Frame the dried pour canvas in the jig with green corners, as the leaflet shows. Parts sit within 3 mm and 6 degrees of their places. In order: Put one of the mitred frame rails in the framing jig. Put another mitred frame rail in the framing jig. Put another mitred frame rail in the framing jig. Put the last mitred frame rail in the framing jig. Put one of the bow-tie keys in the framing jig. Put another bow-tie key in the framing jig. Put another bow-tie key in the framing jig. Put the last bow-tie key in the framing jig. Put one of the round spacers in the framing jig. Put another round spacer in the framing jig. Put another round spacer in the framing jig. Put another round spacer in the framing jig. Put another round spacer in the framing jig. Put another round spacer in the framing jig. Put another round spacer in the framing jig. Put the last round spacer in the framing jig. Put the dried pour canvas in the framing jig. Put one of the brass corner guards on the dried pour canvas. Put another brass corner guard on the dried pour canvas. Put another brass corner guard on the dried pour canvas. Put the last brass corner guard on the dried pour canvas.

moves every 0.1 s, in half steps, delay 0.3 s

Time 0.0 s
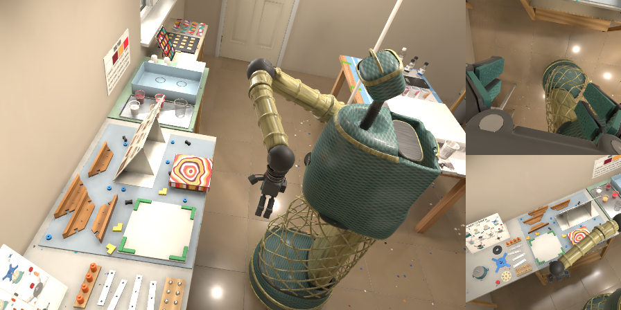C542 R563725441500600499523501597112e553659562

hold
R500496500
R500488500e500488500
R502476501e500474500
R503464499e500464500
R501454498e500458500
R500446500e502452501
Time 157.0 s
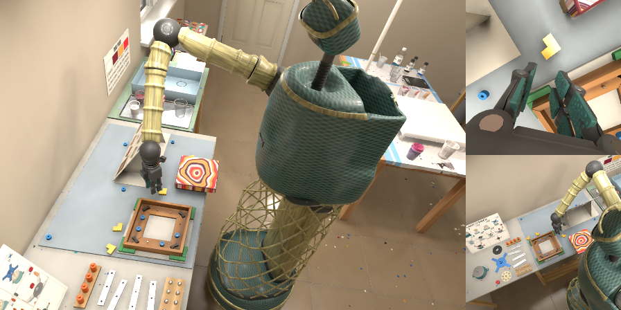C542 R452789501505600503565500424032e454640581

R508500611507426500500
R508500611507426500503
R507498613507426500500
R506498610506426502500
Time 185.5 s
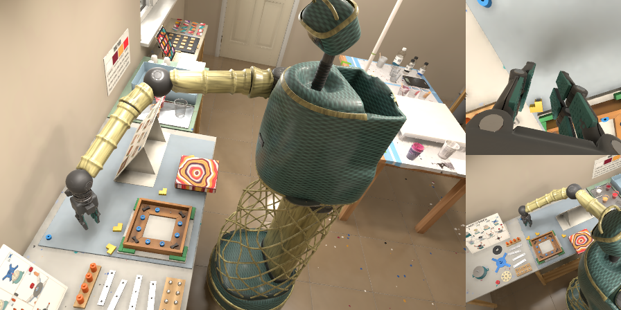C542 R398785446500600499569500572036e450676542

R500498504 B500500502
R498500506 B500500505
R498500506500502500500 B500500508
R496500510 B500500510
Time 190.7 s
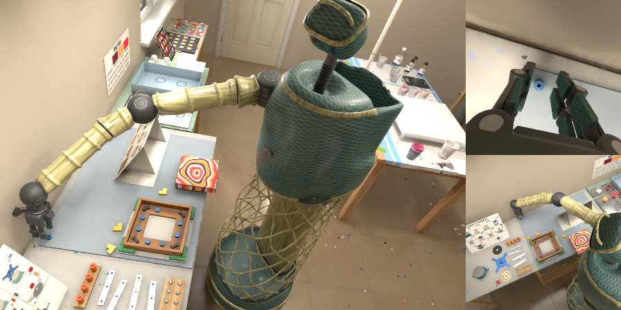C542 R354797438489599501509500600036e440691515

R501530498
R500516500
hold
hold
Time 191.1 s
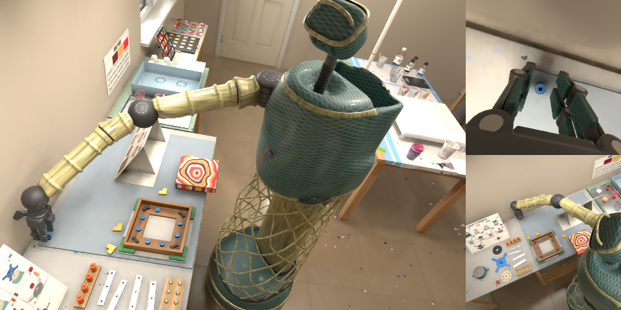C542 R355802437488599502509499600036e441695512

R503500499500500500464
hold
hold
hold
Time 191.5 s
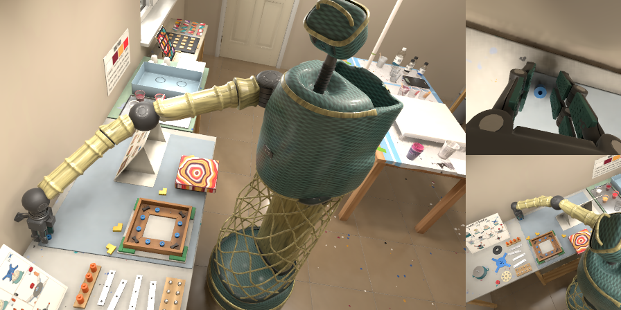C542 R355804437488599502509500600036e442697511

hold
hold
R500472500
R502444501500498500500
R510426504500496500500
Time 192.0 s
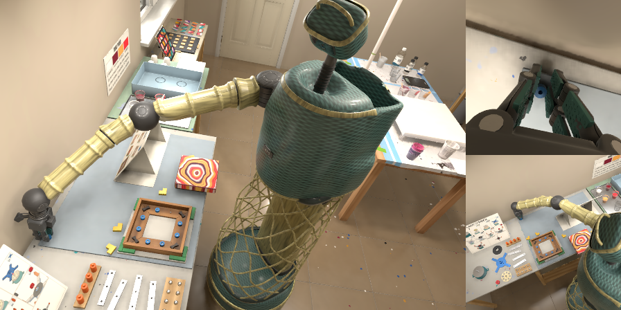C542 R355804437488599502509500600018e442697511

R526428507500492500500
R553446517500480500500
R585474526499468497500
R611494535499460497500
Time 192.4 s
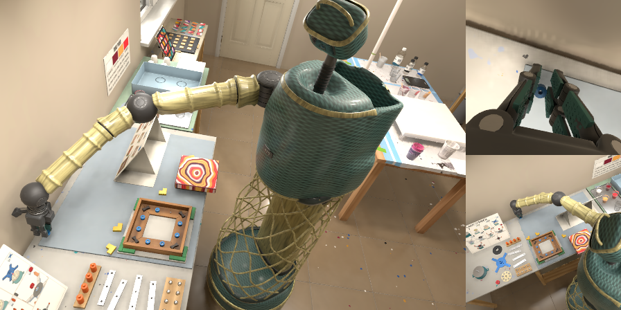C542 R355794438487599501507500600018e439688517

R623498538501454498500
R629500539501452498500
R627500538500454496500
R629502539500452496500
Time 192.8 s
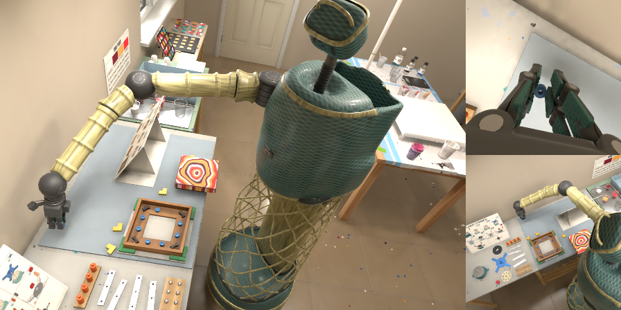C542 R372787443487599498486500599018e434675536

R629500539501452498500
R628500541501452498500
R629500539501452498500
R627502538502452497500
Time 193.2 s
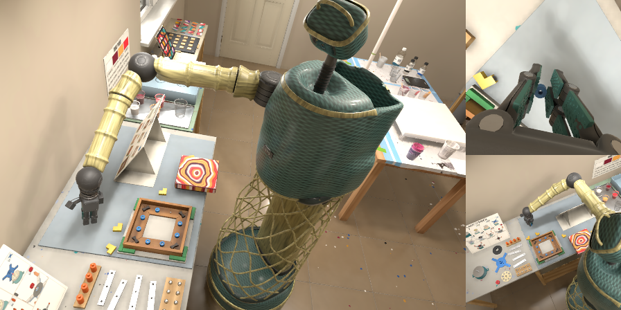C542 R397787450488599495456499590018e434667554

R627502538502452497500e505492536
R627502538501452498500e505494534
R627500538501452498500e505498527
R629500539501452498500
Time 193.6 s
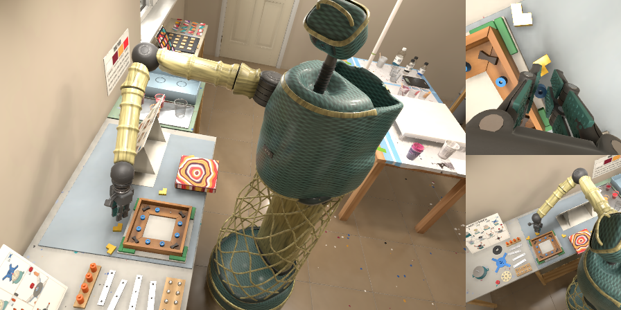C542 R428787459491599491424499565018e435661565

R625502539501454498500
R606506531501460498500e500504504
R587516524501466498500
R551532516501480498500
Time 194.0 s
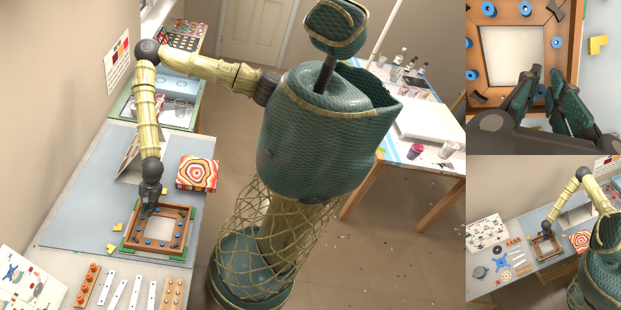C542 R452787467494599489407499538018e436661571

R525540506501490498500
R509528501
hold
hold
